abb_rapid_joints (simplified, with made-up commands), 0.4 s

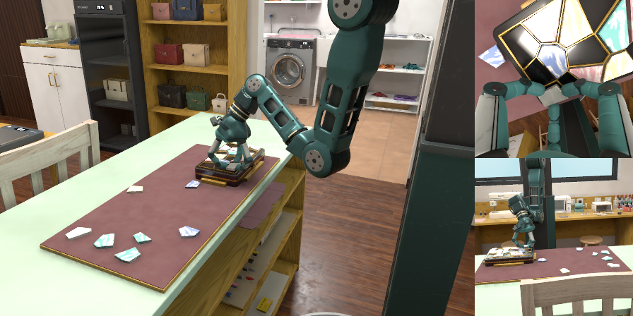R joints 23 2 124 34 -100 135, 395 -68 56, 0 0 -100, -81 -59 0, 30, tips 0 -25 136, 19 11 137, -20 12 137. Torso joints 648. Base. Camera -40 799 506, 40 -83 -40, -90 -44 0
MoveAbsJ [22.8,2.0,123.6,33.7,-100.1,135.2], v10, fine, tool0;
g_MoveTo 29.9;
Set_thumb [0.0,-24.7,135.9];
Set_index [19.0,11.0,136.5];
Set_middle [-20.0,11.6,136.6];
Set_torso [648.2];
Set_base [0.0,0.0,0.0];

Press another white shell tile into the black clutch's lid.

MoveAbsJ [22.8,1.8,123.2,33.7,-99.5,134.8], v10, fine, tool0;
g_MoveTo 33.3;
Set_thumb [0.0,-26.6,135.9];
Set_index [21.2,12.1,136.5];
Set_middle [-22.2,12.6,136.6];
